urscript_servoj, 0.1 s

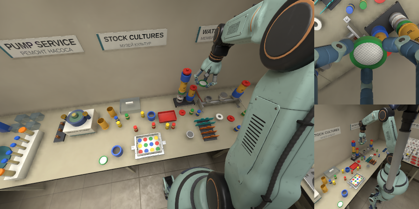R joints 16 20 95 3 60 -38, 480 -133 308, 1 2 -100, 93 36 2, 43, tips 0 -27 146, 27 15 146, -26 15 146. Torso joints 307. Base. Head -9 54. Camera 41 199 770, 58 -9 -81, -15 -99 0
servoj([0.2827, 0.3427, 1.6605, 0.0510, 1.0414, -0.6706])
rq_move(178)
set_thumb([0.000, -0.027, 0.146])
set_index([0.027, 0.015, 0.146])
set_middle([-0.026, 0.015, 0.146])
set_torso([0.307])
set_base([0.000, 0.000, 0.0000])
set_head([-0.1500, 0.9501])

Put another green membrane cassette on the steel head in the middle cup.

servoj([0.3750, 0.4174, 1.6018, 0.0521, 1.0281, -0.7900])
rq_move(204)
set_thumb([0.000, -0.012, 0.140])
set_index([0.006, 0.004, 0.137])
set_middle([-0.006, 0.004, 0.138])
